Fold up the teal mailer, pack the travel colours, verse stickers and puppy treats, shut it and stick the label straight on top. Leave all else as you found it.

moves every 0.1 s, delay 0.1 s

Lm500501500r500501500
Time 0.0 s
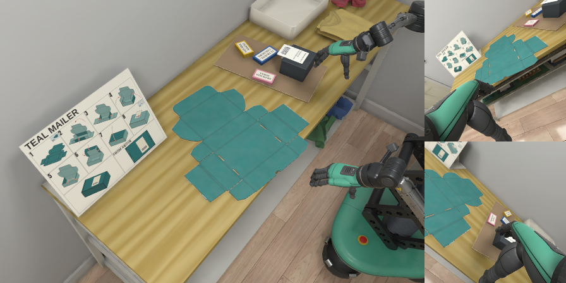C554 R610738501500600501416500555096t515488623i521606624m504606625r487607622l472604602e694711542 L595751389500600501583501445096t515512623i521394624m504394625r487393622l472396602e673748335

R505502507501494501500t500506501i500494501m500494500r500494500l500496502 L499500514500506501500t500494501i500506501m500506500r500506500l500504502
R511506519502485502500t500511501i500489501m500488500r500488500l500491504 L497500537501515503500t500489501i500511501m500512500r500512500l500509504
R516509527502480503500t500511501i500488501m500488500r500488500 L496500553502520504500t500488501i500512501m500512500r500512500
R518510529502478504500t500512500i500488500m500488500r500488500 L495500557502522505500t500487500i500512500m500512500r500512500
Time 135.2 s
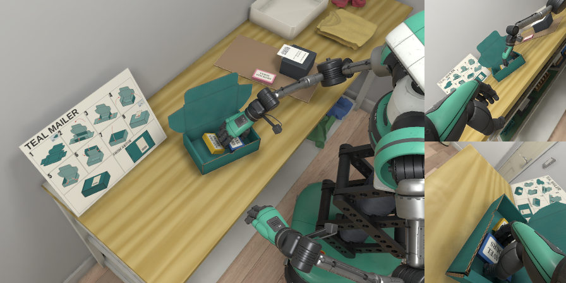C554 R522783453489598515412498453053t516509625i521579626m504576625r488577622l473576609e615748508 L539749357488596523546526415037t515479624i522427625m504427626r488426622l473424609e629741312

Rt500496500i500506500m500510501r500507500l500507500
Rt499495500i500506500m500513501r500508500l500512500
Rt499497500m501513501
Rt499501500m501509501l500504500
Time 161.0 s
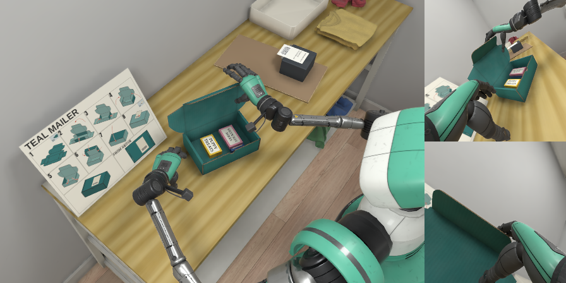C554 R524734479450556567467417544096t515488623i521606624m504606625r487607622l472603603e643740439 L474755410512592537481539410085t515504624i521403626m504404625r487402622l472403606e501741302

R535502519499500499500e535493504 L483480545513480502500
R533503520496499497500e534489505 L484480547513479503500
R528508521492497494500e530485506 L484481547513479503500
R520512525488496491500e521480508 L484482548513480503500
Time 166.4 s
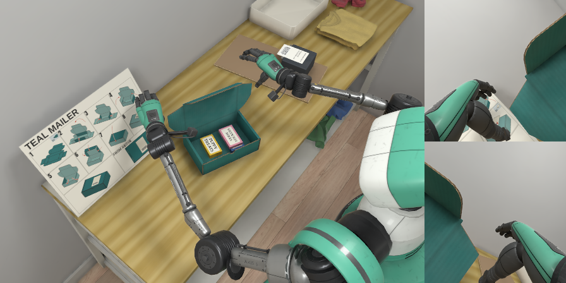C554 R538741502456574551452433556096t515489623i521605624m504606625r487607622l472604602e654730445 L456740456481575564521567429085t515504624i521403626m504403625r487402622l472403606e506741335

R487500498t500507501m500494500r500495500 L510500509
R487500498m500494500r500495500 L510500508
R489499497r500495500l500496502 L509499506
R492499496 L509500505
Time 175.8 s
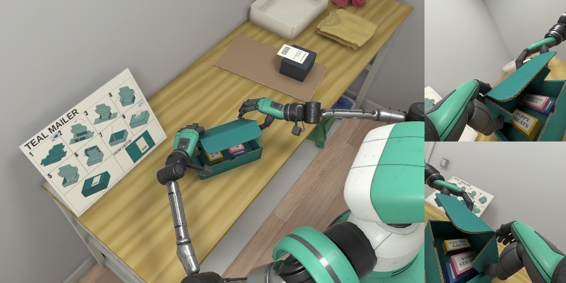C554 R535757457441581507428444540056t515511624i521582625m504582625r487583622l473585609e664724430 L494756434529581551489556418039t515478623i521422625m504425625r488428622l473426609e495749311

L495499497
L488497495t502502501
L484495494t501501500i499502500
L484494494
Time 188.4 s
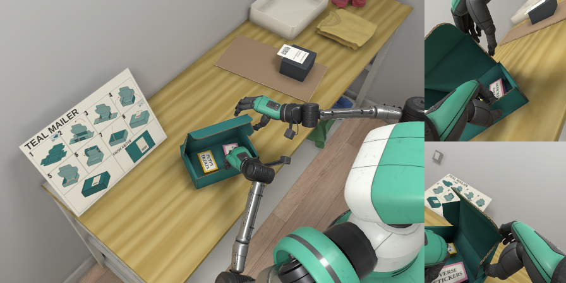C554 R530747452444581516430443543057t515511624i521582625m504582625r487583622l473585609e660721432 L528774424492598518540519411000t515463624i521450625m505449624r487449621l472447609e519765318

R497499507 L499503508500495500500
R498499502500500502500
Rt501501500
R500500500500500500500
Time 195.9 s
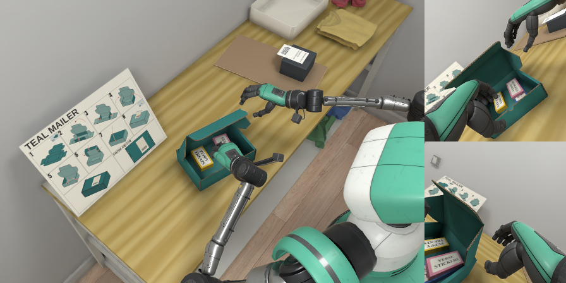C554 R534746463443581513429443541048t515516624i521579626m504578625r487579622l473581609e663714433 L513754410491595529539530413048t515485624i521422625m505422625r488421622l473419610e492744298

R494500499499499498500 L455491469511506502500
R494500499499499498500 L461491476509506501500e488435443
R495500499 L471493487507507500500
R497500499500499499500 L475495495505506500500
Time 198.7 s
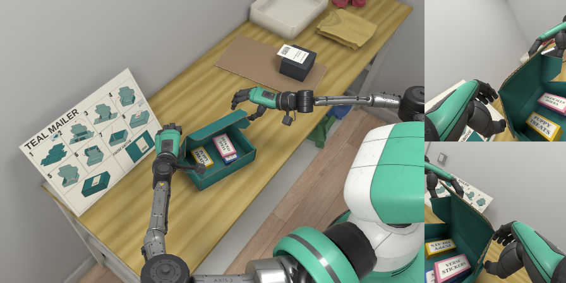C554 R528747459446584511425447539048t515516624i521579626m504578625r487579622l473581609e657712435 L477745424512584553506553415048t515485624i521422625m505422625r488421622l473419610e478691299

hold
hold
L500499500501500500500e500506498
Le500510496
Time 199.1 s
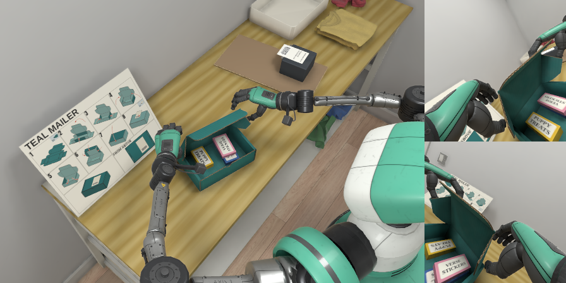C554 R528747459446584511425447539048t515516624i521579626m504578625r487579622l473581609e656712435 L477745424512584553506553415048t515485624i521422625m505422625r488421622l473419610e477694298

hold
hold
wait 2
L500499499
L497497498501499501500
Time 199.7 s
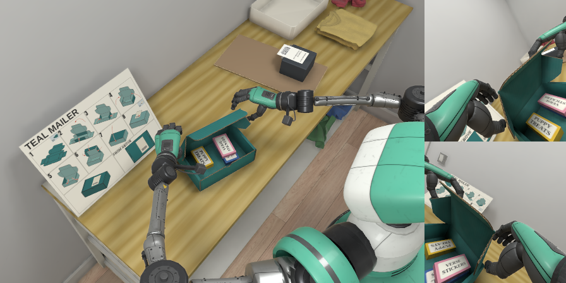C554 R528747459446584511425447539048t515516624i521579626m504578625r487579622l473581609e656712435 L477745424512584554506553416048t515485624i521422625m505422625r488421622l473419610e477695298

L491493495502498503500
L485489490504497505500
L479485486505495507500
L474483482506493509500
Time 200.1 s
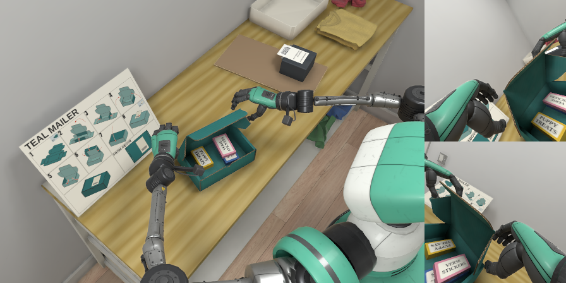C554 R528747459446584511425447539048t515516624i521579626m504578625r487579622l473581609e656712435 L472742421505582557507557418048t515485624i521422625m505422625r488421622l473419610e478695292

L470480478507491510500
L468482474507489510500e507503471
L468483472506488509500e508509470
L470488469504487509500e509514470
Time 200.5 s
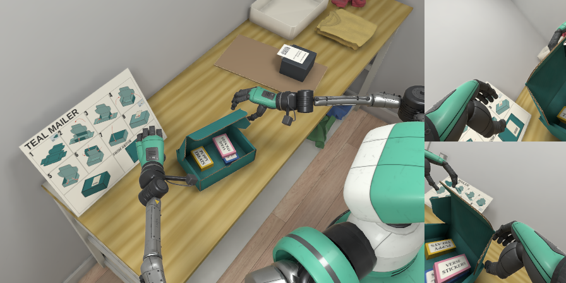C554 R528747459446584510425447539048t515516624i521579626m504578625r487579622l473581609e657712435 L458734412485575565509566426048t515485624i521422625m505422625r488421622l473419610e481696280

L474492469503486508500e511518471
L481499471502487506500e511522475
Re500501500 L490505476500489504500e511528480
L499510483498491502500e511533486
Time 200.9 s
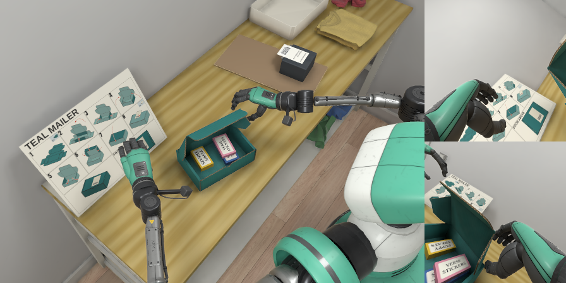C554 R528747459446584511425447539048t515516624i521579626m504578625r487579622l473581609e656712435 L448732399466570563516570431048t515485624i521422625m505422625r488421622l473419610e486705269

L511513491497494501500e511538490
L521516498495499499500e509537498
L527514505495503499500e508534503
L533512511495506499500e506531508
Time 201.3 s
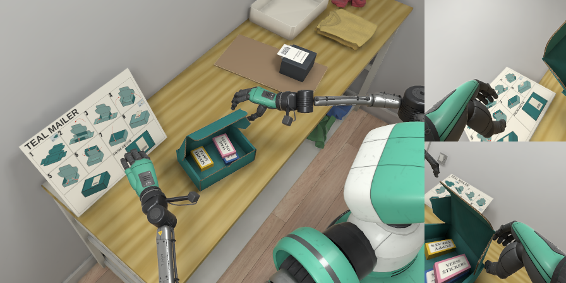C554 R528747459446584511425447539048t515516624i521579626m504578625r487579622l473581609e656712435 L454737396462573558520567429048t515485624i521422625m505422625r488421622l473419610e490721268

L536507514496508499500e505528511
L536504514496509499500e503523512
L533502513497509500500e502517511
L527500511498508500500e502513509
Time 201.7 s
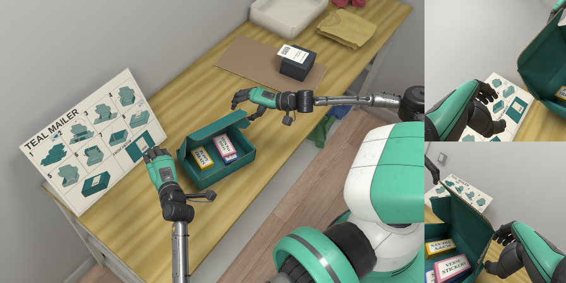C554 R528747459446584511425447539048t515516624i521579626m504578625r487579622l473581609e657712435 L469740402470576557512563423048t515485624i521422625m505422625r488421622l473419610e492731273

L519499507499506500500e501508507
L511499503500504500500e500503503
L504500501
hold
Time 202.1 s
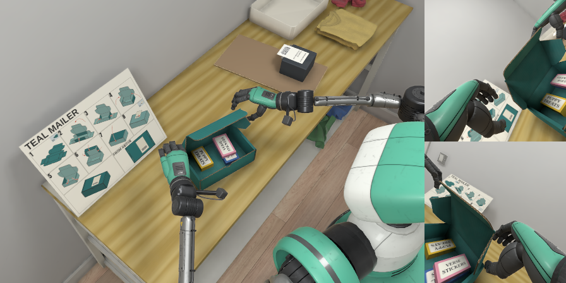C554 R528747459446584511425447539048t515516624i521579626m504578625r487579622l473581609e657712435 L477740405474577558506562422048t515485624i521422625m505422625r488421622l473419610e492734274

hold
L495503514498505493500
L489506527496509486500e477476525
L483506531496510483500e481485534
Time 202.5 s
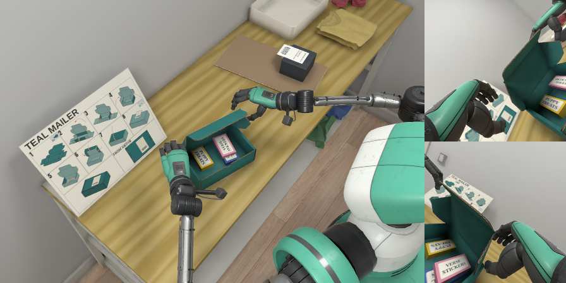C554 R528747459446584511425447539048t515516624i521579626m504578625r487579622l473581609e657712435 L476741409482580558506560420048t515485624i521422625m505422625r488421622l473419610e487729280

L485507532496510482500
L499506530497509486500
L514505525499507491500
R497499497 L518504516500503495500
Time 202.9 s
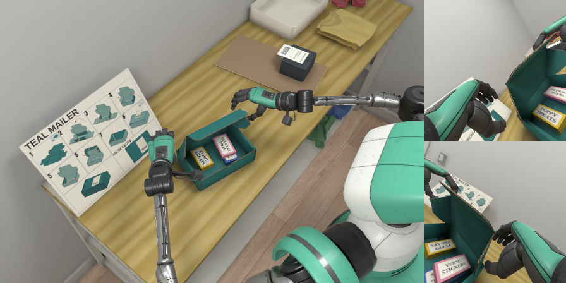C554 R527747459447584511425447539048t515516624i521579626m504578625r487579622l473581609e656712435 L474745422509584554507553416048t515485624i521422625m505422625r488421622l473419610e485732295

R494500494 L516503508
R493501492500499500500 L515502503500500500500
R493501491 L514503501
R494502490 L515503501
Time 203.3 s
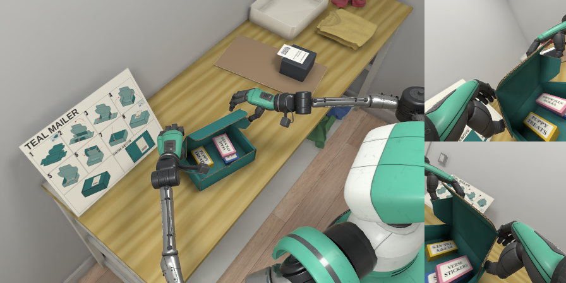C554 R525747457446584510425447539048t514515624i521579626m504578625r487579622l473581609e654713435 L481746425512584553507553415048t515485624i521422625m505422625r488421622l473419610e486734297

R496502489t501500500 L516503501
R500504489499499499500 L514505497499502500500
R504506488499497499500t502500500 L510507493497505499500
R504505491 L506505493
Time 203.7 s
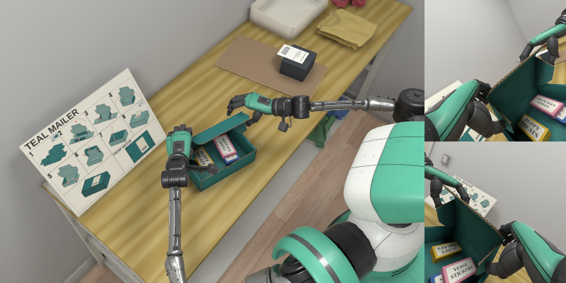C554 R524749452447584509424448538049t514515624i521579626m504578625r487579622l473581609e654715435 L487748425513584552505552415048t514485624i521422625m505422625r488421622l473419610e486734296

L502501497t502499501
hold
Rt503501500
hold
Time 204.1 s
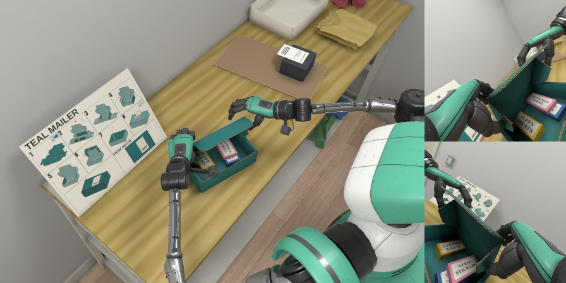C554 R525750451447584508423448537049t514515624i521579626m504578625r487579622l473581609e655715435 L488749423515585551504551414048t514485625i521422625m505422625r488421622l473419610e486734295

hold
Lt502498500
R500501499500500499500 L501501499
R501505497499499497500e498493502 L502505498499502500500t502498499
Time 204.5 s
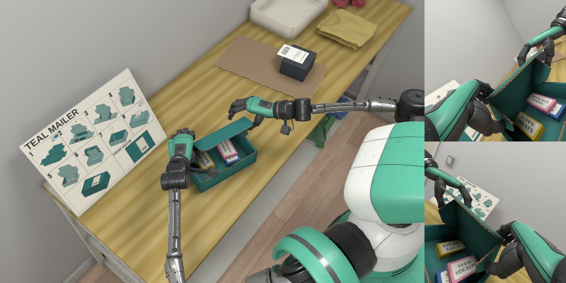C554 R525750451447585508423448537048t515515624i521579626m504578625r487579622l473581609e655715435 L488749423515585551504551414048t515485625i521422625m505422625r488421622l473419610e486734295

R503509495498499496500e498492502 L503509496497503500500
R503511495498499496500 L504510495496502499500
R502511496499499496500 L504511496497502499500
R502512496499499495500t501500501 L504512496497503500500t501501500
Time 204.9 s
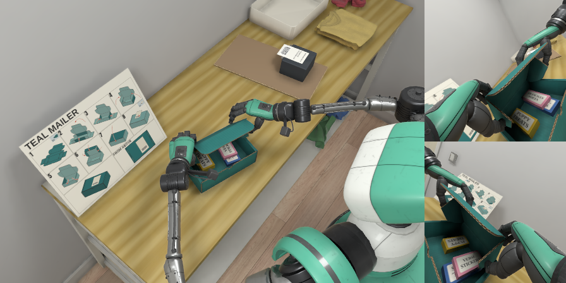C554 R526754449452587505420453537048t516516624i521579626m504578625r487579622l473581609e654712435 L489753422517587547501547412047t515483624i521422625m505422625r488421622l473419610e486734294

R502512496498499495500 L503512497497503500500
R501512497498498495500 L502512497497502500500
R501511498499499496500 L502511498497502500500
R501507499t500501500i500498500
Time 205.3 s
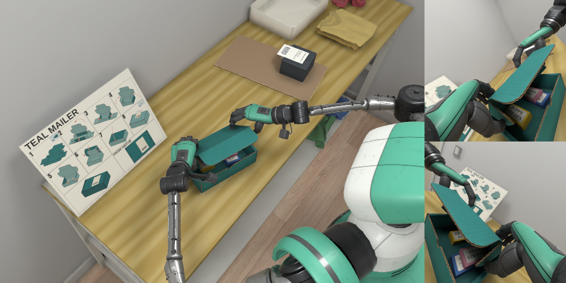C554 R527759447458591503416460536050t516515625i521580626m504578625r487579622l473581609e652711436 L491758420518589542498543410049t515485624i521421625m505422625r488421622l473419610e486735295

Rt500501499 L501502500
Li500502501
Rt500501499 Lt501499501
Ri499497500 Li500502500
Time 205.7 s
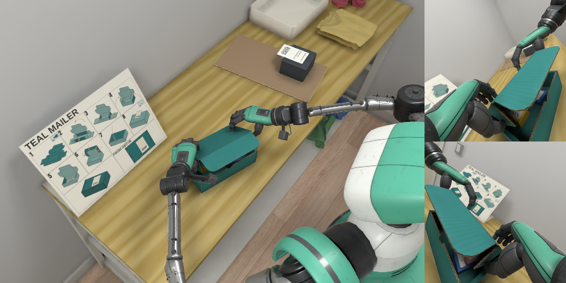C554 R527760447459591503416461536050t516515624i521580626m504578625r487579622l473581609e652711436 L491759420518589541497543410049t515485624i521421626m505422625r488421622l473419610e486735295

Rt500497500i499501500m500504501r500504500l500504500 Lt501503501i500498500m499496500r500496500l500496500
Rm500504500 Lt501503500i500497500
Rt500497500i500502499m500503500 Lt501503500i500497500
Rt500498500 Lt501502499
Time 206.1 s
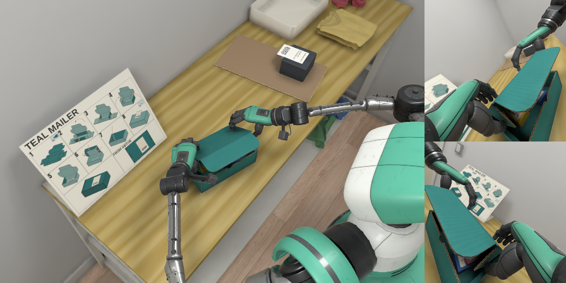C554 R527760447459591503415461536054t515512624i520581625m504582625r487582622l472584609e652711436 L491759420519589541497542410054t515488625i521419626m504419625r488418622l473415610e486735295

Rt500498500 L500499499
L498499498
Ri500500501 L493497496
L485494491
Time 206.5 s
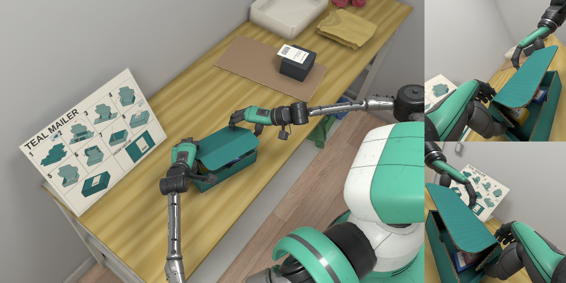C554 R527760447459591503415461536057t515510624i521583625m504582625r487583622l472585609e652711436 L490759419519589541497542410057t515490624i521417626m504418625r488417622l473415610e486735294

Rt501500500i501499501 L480485491
Rt501501500 L484467499t499499500e493486503
L493454509498500500500
Ri500498500 L504456520494502502500
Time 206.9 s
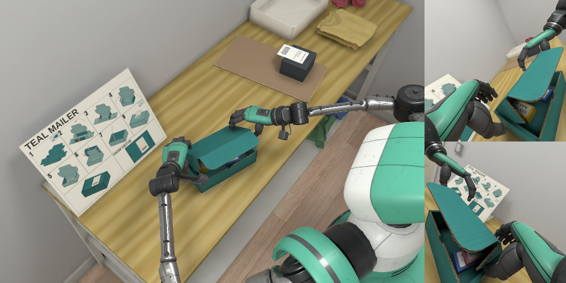C554 R527760447459591503416461536058t515510624i521583626m504582625r487583622l472585609e652711436 L483749418518589541497542409056t516489624i521418626m504418625r488417622l473415610e484730296

L513470529490504504500
Rt501501501 L524491538485506507500
Rt501502501 L532507544480507510500
L537513547478508511500
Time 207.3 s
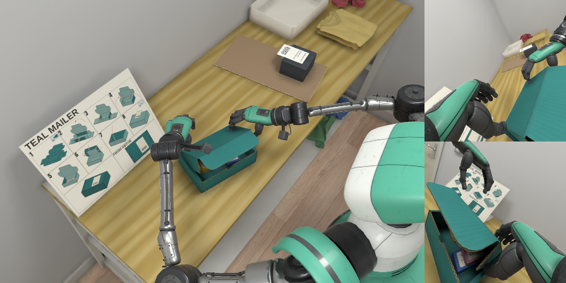C554 R527760447459591503416461536057t515510625i521583626m504582625r487583622l472585609e652711436 L490740431513596523488524404056t515489624i521418626m504418625r488417622l473415610e484727322

Rt501500500i500499500 L537515541480508511500
Rt500504500i500498500m500499500r500495500l500495500 L534524525485506509500
Rt500507499i500496500m500498500 L528529509490504507500
L516524498495502503500
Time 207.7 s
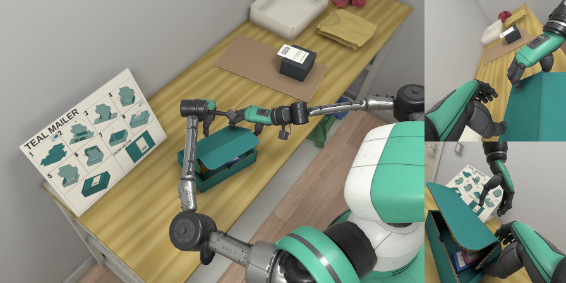C554 R527760447459591503416461536055t515512625i521583626m504582625r487580622l473581610e652711436 L505749444500600495477495403056t515489624i521418626m504418625r488417622l473415610e492723343

Ri500495500m500497500r500497500l500498500 L507513494
Ri500494500m500497500r500496500l500497500 L503506495
Rr500496500l500496500
Rt501501500m500498500r500497500 L500501500
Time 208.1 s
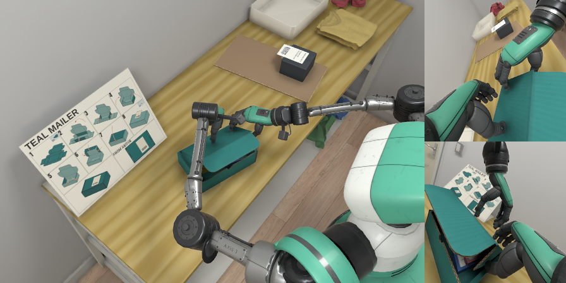C554 R527761447459591503415461536048t514516624i521580626m504578625r487576622l472578609e652711436 L508754442498600492476492403055t514488624i521418626m504418625r488417622l473415610e492725342

Rr500498500l500498500
Ri500498500r500499500 Lt501501501
Rt500501500i500499500m500501500r500501500l500501500 Lt502501501
Rt500499500i500501500m500502500r500502500l500502500 L500501499
Rt500498500i500502500m500503500r500503500l500503500
Rt500497500i500503500m500503500r500503500l500503500
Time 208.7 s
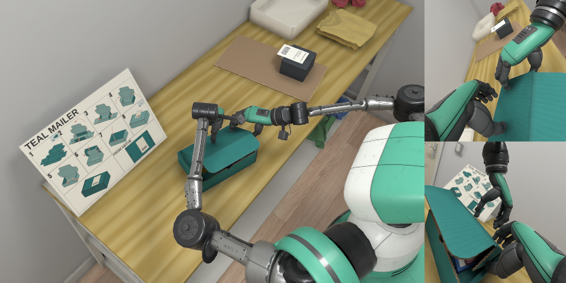C554 R527761447459591503415461536049t514515624i521580626m504578625r487575622l472577610e652711436 L508754442498600492475492403055t515488625i521418626m504418625r488417622l473415610e492725342

Rt500497500i500504500m500503500r500504500l500503500
Rt501492500i500507500m500507500r500509500l500509500 Lt502502500
Rt501488500i500508500m500510500r500514500l500512499
Rt502488500i500505500
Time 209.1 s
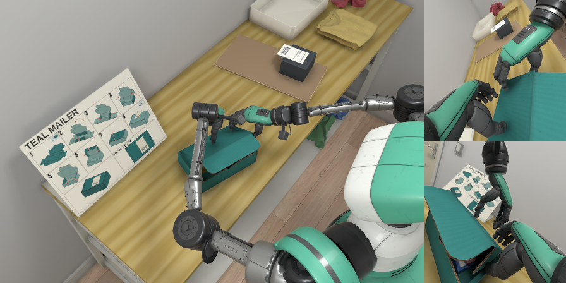C554 R527760447459591503415461536061t514509624i521587626m504584625r487582622l472585610e652711436 L508754442498600492475492403055t515488625i521418626m504418625r488417622l473415610e492725342

hold
Rt500499500l500502499
Rt500503500
L501501499
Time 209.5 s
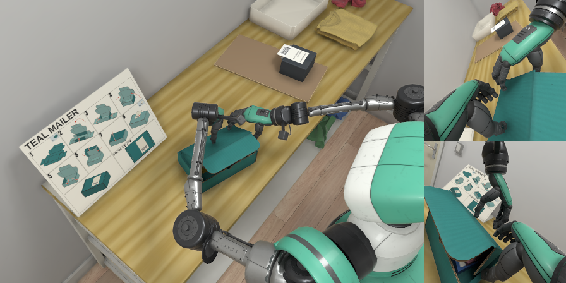C554 R527760447459591503415461536075t515501624i521590626m504590625r487591622l472591608e652711436 L508754442498600492475492403055t515488625i521418626m504418625r488417622l473415610e492725342

hold
L500501500
Lt502502499
hold
R502498502
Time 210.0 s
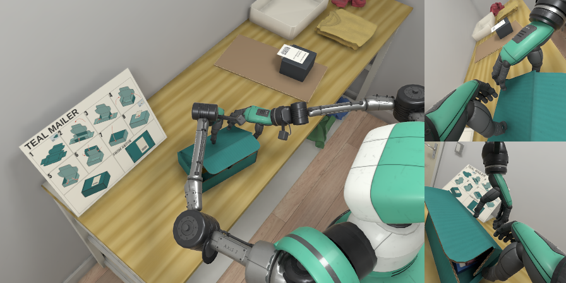C554 R527760447459591503415461536072t515503624i521590626m504590625r487591622l472592608e652711436 L508754442498600492475492403056t515489624i521418626m504418625r488417622l473415610e492725342

R510494508
R519487511
R527479508 Lt500501501
R531473499e530478495
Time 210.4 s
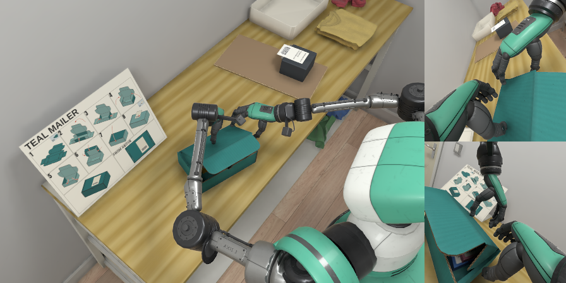C554 R533757451459591503416461536072t515503624i521590626m504590625r487591622l472592608e659707435 L508754442498600492475492403057t516490624i521418626m504418625r488417622l473415610e492725342

R528471486
R523473474499500499500 L500499499
R516476465499503498500 Lt501500500
R508481460499507495500
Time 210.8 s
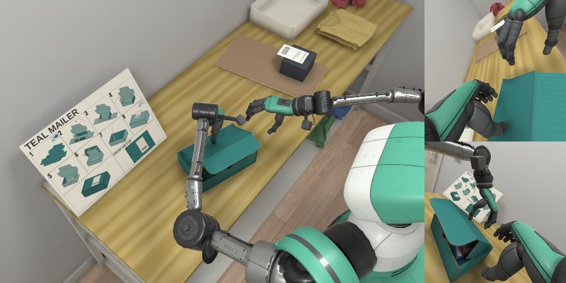C554 R544745444459591503416461537072t515503624i521590626m504590625r487591622l472592608e670702432 L508754442498600492475492403056t515489624i521418626m504418625r488417622l473415610e492725342

R496488457498513492500 L499499500
R487494456497517491500
R483496457498519490500e442490513
R482497458499520490500e431487509 L500500501
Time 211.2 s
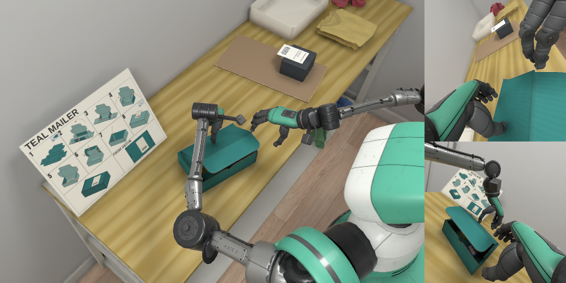C554 R542740426470595507422471555072t515503624i521590626m504590625r487591622l472592608e655699436 L508754442498600492475492403056t515489624i521418626m504418625r488417622l473415610e492725342

R481499458499519491500e426488502 Lt500501500
R477503461498516492500e428493495
R471509468499510495500e436499489 L500499500
R471512477500504497500e452503488
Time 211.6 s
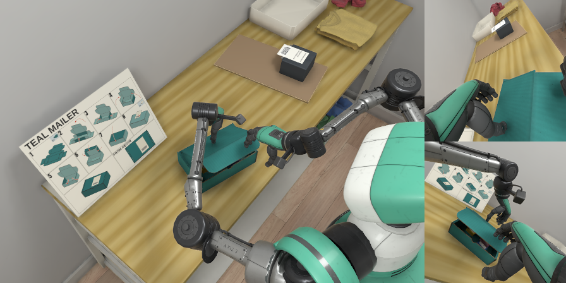C554 R533741408483598510436482575072t515503624i521590626m504590625r487591622l472592608e625696434 L508754443498600492475492403056t515489624i521418626m504418625r488417622l473415610e492725343

R483509488
R495503496
hold
hold
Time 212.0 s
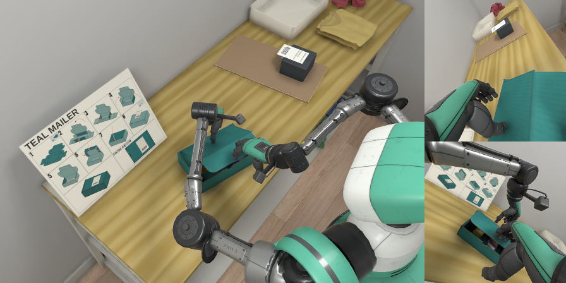C554 R527744403485598510437483576072t515503624i521590626m504590625r487591622l472592608e619697432 L508754443498600492476492403056t515489624i521418626m504418625r488417622l473415610e492725343

R498503499t500504500i500498499m500496500r500497500l500493501
R497507497t500506500i500493499m500495500r500496500
R496509496i500496500m500495500r500496500
R496509497t499505500i500495500m500495500r500495500
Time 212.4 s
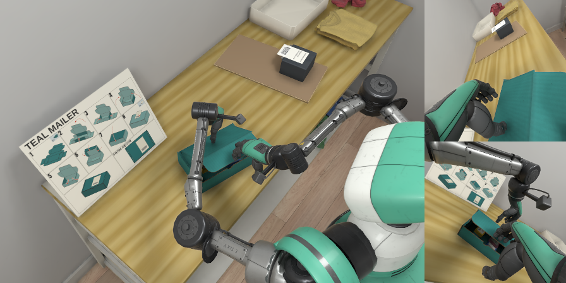C554 R526746403485598510437483576064t516507624i521585625m504587625r487588622l472586609e618699432 L508753443498600492475492403056t515489624i521418626m504418625r488417622l473415610e492725343

R498512498t500508500i500496500m500498500r500495500 Lt501500501
R500515498500501500500t501517499i500491500m500496500
R501517499t501521497i500488499m500494499 Lt501500500
R500518500500500501500t499495500i500502500m500499500e500506500
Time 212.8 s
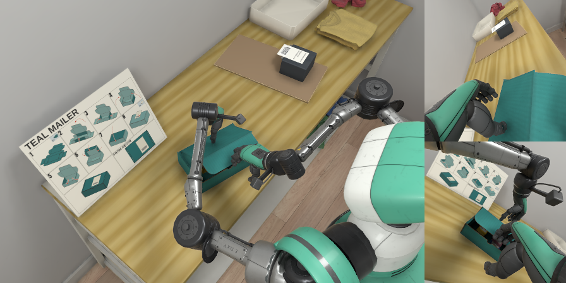C554 R526751402485598510437483576044t516520624i521578625m504582625r487583622l472585609e616702431 L508753443498600492475492403056t515489625i521418626m504418625r488417622l473415610e492725343

R500520501503500503500t499487501m500502500 L500500499
R500521502506500505500r500501500
R499520502508500507500 L500500499501500500500
R497518504509500508500m500502501
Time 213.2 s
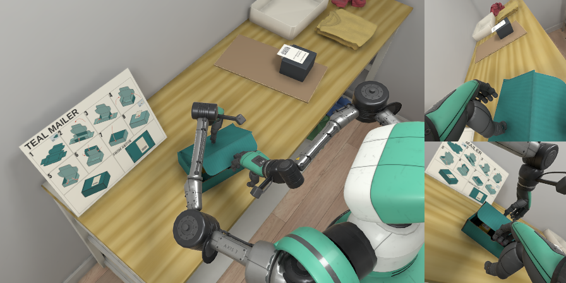C554 R525760402480597516438475575054t515512624i521582625m504582625r487583622l472585609e616706431 L508754442498600493475492403056t515489625i521418626m504418625r488417622l473415610e492725342

R496517506510500508500 L501499499
R495516508510500508500e494507497 Lt499500500
R494516510509500508500e494506496 L500500499501500500500
R493514511509500508500 L500500499
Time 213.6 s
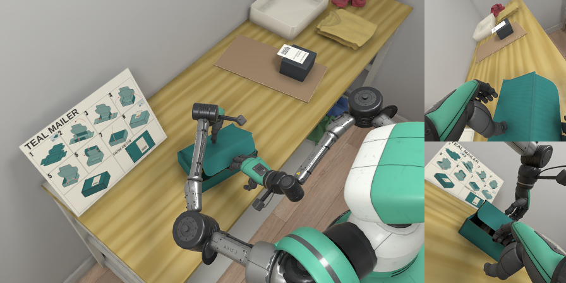C554 R523767405468590530443456569056t515511624i521582625m504583626r487583622l472585609e613709430 L508753442498600493475493403056t515489624i521418626m504418625r488417622l473415610e492725341

R492512511510500508500 L500500499
R492510511510500508500e497516496
R491508513509500508500e501520497 L500500499501500499500
R491505513509500507500e503520497 L501500499t501501500
